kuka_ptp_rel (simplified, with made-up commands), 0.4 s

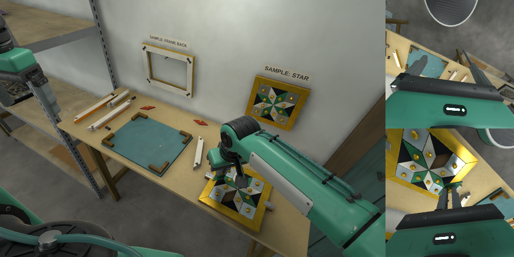R joints 55 85 -65 125 78 -73 14, 450 -406 817, 17 9 -98, -46 89 0, 11. L joints 112 27 -81 126 -63 94 -79, 355 49 1060, 0 0 -100, 0 100 0, 110. Torso joints 537. Camera 83 -368 1325, 72 12 -68, 20 -98 4

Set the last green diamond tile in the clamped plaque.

R: PTP_REL {A1 -4.83, A2 7.64, A3 -3.43, A4 1.59, A5 -1.39, A6 9.62, A7 -2.39}
R: GRIP(0.0)
L: PTP_REL {A1 -0.07, A2 0.02, A3 -0.05, A4 -0.10, A5 -0.05, A6 0.02, A7 -0.13}
